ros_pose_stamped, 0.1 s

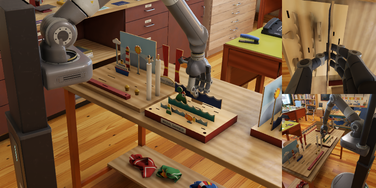R 648 -126 114, 10 3 -99, 96 27 11, 0, tips 0 -12 175, 30 10 178, 0 10 178, -30 10 178. Base. Camera -412 -1423 917, 45 77 -44, 86 -50 0
pose: {position: {x: 0.6483, y: -0.1264, z: 0.1144}, orientation: {x: 0.601, y: 0.798, z: 0.043, w: 0.031}}
gripper: {position: 0.0000}
thumb: {thumb_x: 0.0000, thumb_y: -0.0121, thumb_z: 0.1752}
index: {index_x: 0.0303, index_y: 0.0095, index_z: 0.1777}
middle: {middle_x: 0.0000, middle_y: 0.0097, middle_z: 0.1777}
ring: {ring_x: -0.0303, ring_y: 0.0100, ring_z: 0.1775}
base: {forward: 0.0000, left: 0.0000, turn_left: 0.000}

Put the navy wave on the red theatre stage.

pose: {position: {x: 0.6480, y: -0.1330, z: 0.1050}, orientation: {x: 0.601, y: 0.797, z: 0.043, w: 0.034}}
gripper: {position: 0.0002}
thumb: {thumb_x: 0.0000, thumb_y: 0.0174, thumb_z: 0.1585}
index: {index_x: 0.0303, index_y: -0.0063, index_z: 0.1709}
middle: {middle_x: 0.0000, middle_y: -0.0059, middle_z: 0.1704}
ring: {ring_x: -0.0303, ring_y: -0.0058, ring_z: 0.1706}
base: {forward: -0.0001, left: 0.0000, turn_left: 0.000}
